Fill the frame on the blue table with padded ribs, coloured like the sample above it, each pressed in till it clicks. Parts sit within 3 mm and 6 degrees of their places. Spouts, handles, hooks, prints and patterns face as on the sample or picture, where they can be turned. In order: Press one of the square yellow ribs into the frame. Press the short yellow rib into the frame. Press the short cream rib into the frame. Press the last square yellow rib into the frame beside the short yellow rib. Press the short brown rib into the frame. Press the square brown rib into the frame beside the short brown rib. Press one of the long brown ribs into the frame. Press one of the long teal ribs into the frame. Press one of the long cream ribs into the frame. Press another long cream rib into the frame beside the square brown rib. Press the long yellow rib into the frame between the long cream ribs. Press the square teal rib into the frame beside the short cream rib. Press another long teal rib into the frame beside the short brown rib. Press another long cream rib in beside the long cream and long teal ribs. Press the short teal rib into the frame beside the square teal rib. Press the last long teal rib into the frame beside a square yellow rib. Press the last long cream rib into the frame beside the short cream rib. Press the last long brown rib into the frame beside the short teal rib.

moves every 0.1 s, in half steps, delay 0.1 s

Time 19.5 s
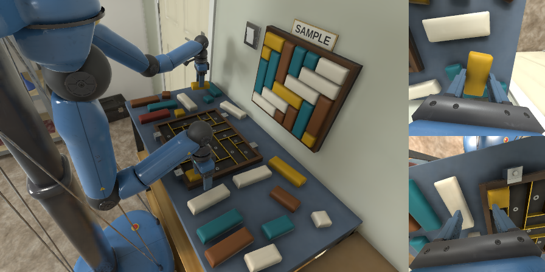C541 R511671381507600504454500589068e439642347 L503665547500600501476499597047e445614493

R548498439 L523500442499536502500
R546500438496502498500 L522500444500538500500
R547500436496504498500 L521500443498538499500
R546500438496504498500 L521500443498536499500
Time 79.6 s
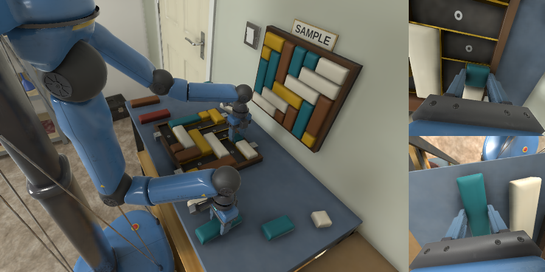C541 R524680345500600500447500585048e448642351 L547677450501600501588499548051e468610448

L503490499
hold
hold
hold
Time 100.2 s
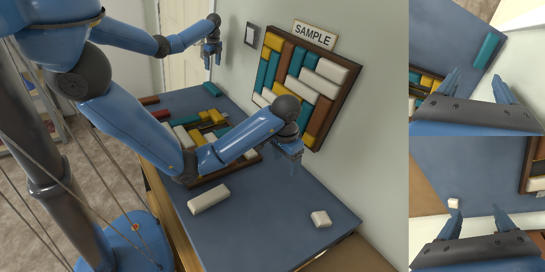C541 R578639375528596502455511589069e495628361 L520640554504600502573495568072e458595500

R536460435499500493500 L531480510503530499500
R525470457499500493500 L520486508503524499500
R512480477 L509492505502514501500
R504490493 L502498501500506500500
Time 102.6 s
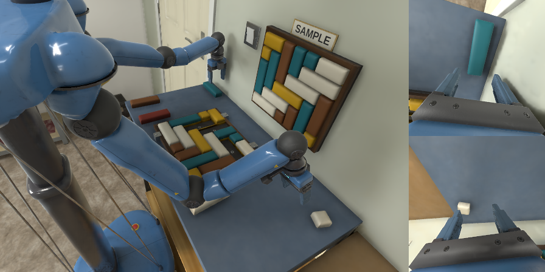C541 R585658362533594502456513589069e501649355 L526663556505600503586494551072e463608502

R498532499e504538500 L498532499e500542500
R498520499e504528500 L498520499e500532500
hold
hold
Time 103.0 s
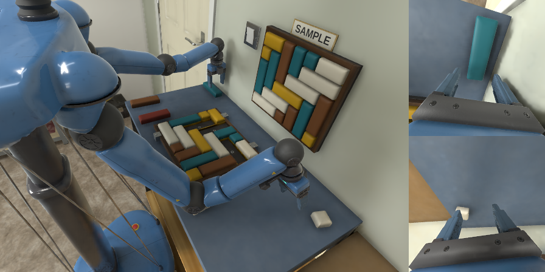C541 R585664362534594502456513589069e502657355 L526669556505600503586494551072e462616502

hold
hold
hold
R500500500 L498502504500500500489
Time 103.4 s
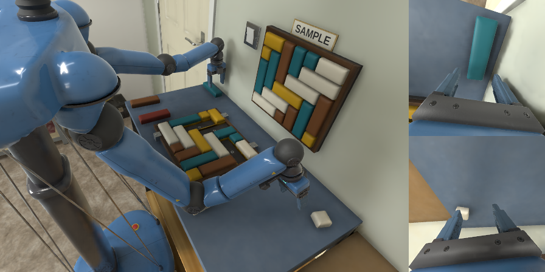C541 R585664362533594503456513589069e502657355 L526669556505600503586494551072e463616502

L494502511501500498500
L487502520504500497500
L482504527504500497500
L480506530502500496500
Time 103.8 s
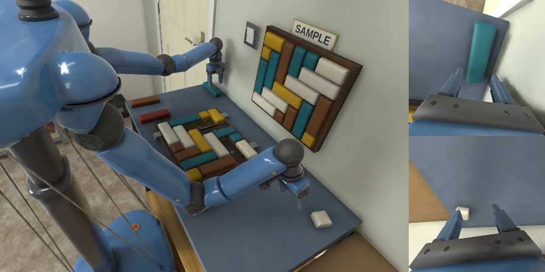C541 R585664362533594502456513589069e502657355 L524670559506600504586492550061e461617503

L482506531502502496500
L486504522502502496500
L493502514
L499514506
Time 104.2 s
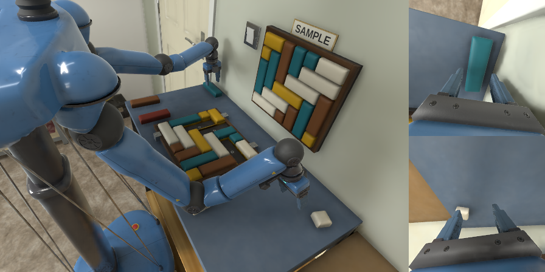C541 R585664362533594502456513589069e502657355 L521671565509599505586489550061e459618505

L504526502
L504536502
L504538502
L502530501
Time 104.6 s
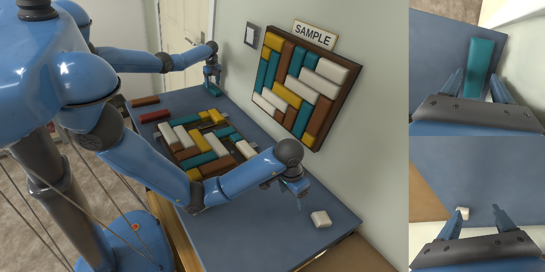C541 R585664362533594503456513589069e502657355 L521677565509599505586490550061e459616506

L500516500
hold
hold
L500500500501500498460
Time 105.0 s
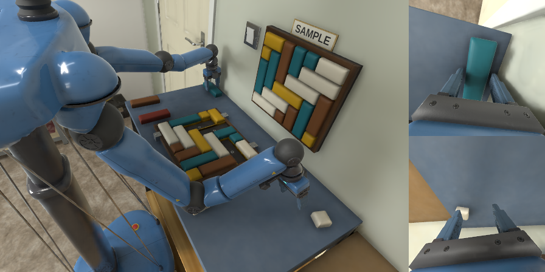C541 R585664362533594502456513589069e502657355 L521680565509599505586489550061e459615506

L500500500501500498460
L498500499500500500460
hold
L500500500500500500460
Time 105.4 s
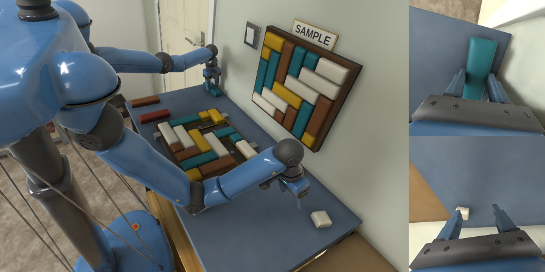C541 R585664362533594502456513589069e502657355 L521680565510599506586489550048e459616506

L500500500500500500490
L500500500500500500490
L500500500500500500490
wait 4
R500496500 L498496499
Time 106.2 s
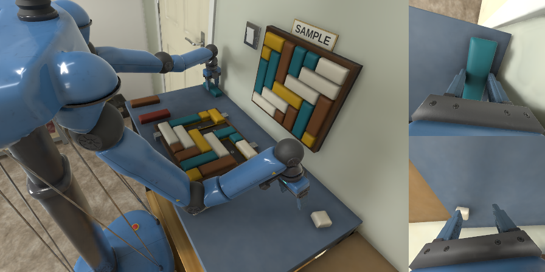C541 R585664362533594502456513589069e502657355 L522680565510599506586489550048e459616506

R500486500e500488500 L498486499e500488500
R500470500e498472499 L500470500e502466501
R498456499e500460500 L500456500e502456501
R496448498e504456500 L498446499e500460500
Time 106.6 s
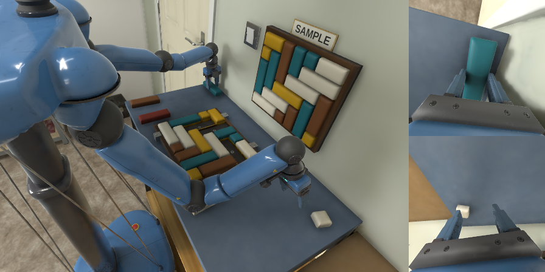C541 R585659362533594502456513589069e502651355 L522676566509599506586489550048e459610506

R498450499e504456500 L498448499e500462500
R500458500e500458500 L498456499e500460500
R500458500e500458500 L498460499e500458500
R500456500e500458500 L500458500e500456500
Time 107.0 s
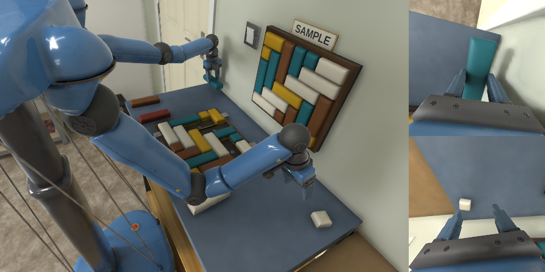C541 R585650362533594503456513589069e503644355 L521666565510599506586489550048e459604506

R500456500e500458500 L500456500e500456500
R500458500e500458500 L498456499e500458500
R500458500e500458500 L498456499e500458500
R498462499e498460499 L498462499e502456501
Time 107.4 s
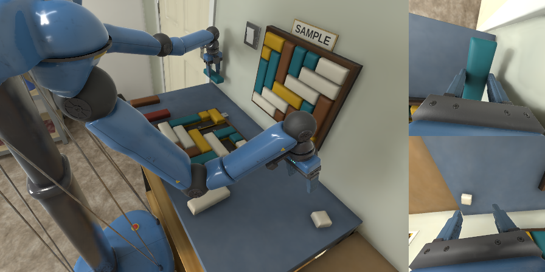C541 R585640362533594502456513589069e503634355 L521657566510599506586489550048e459594506

R498474499e494468499 L500474500e502458501
R501490498 Le502476501
L500498500
hold
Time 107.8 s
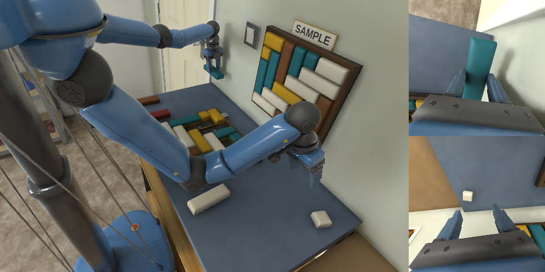C541 R585635362533594502456513589069e502628355 L521651565510599506586489550048e459587506

hold
hold
R493502501500500500503 L497498492500494500500
R483510502501500503500 L497500480500486500500
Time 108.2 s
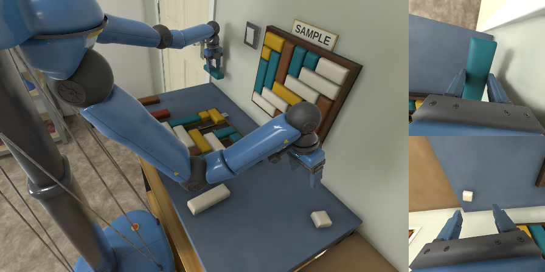C541 R585635362533594502456513589069e502628355 L521651566510599506586489550048e459587506

R469526504 L494504461499476497500
R457540505500498504500 L488506442499468497500
R445546505499498506500 L483508425499464497500
R438546506499498506500 L483508416497462496500
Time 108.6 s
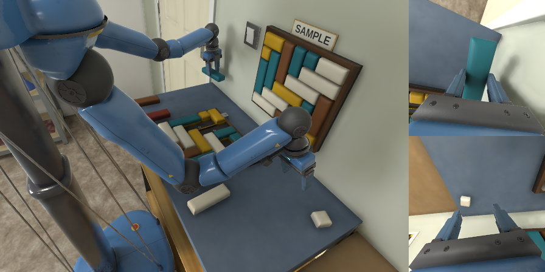C541 R578642363531595503455512588072e493633355 L520653556510599508574488566048e454607496

R435546507499498506500 L483510412497462496500
R435542509500498504500 L483512412496462498500
R436540510500498504500 L484512415496462498500
R437538508499498506500 L484512415497462496500
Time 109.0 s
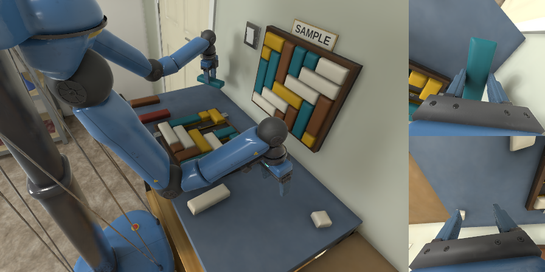C541 R563652365527596503453511588072e480640355 L516655536510599509551487585048e448621483

R437534508501496507500 L484512415497464496500
R437532508501496507500 L485512413497464496500
R437530508499498506500 L485510413497462496500
R435528507499498506500 L484510415498462495500
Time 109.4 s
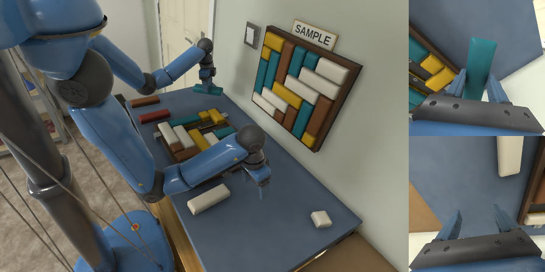C541 R551659366523597503451509586072e470643354 L513657520511599511528487595048e443628475

R435526507499498506500 L483510416498464495500
R437524508501498507500 L484512415497464496500
R437520508502498505500 L484512415497462496500
R436518510500498504500 L484510415498462495500
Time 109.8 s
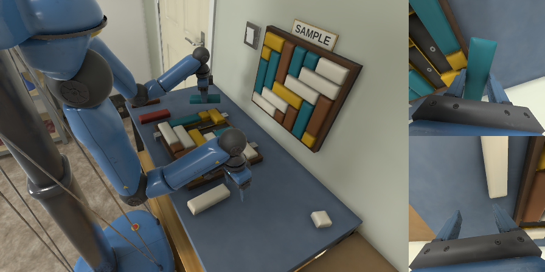C541 R537665368518598503449507586072e458645353 L509660501511599513500487599048e437635464

R437516508499498506500 L484510415498464495500
R437514508501498507500 L484510417497464494500
R444512507501498507500 L487510426497464494500
R454510505500498504500 L488508437498466495500
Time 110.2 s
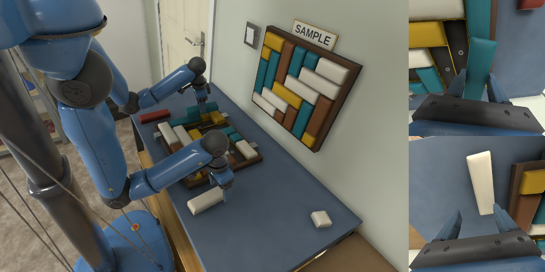C541 R522669370514599503447504585072e443645350 L505662480511598515468489594048e428640453

R469508504500498504500 L493504458497474496500
R483506502 L496502478496484498500
R494504503 L498502490498492499500
R499502502
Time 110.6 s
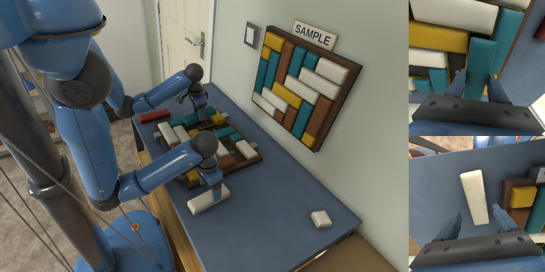C541 R516670371511599503446503584072e440645348 L504663472511598515453492588048e427641451

R500500500
hold
R498502499 L500500500
R499512497500498504500 L499510502500500504500
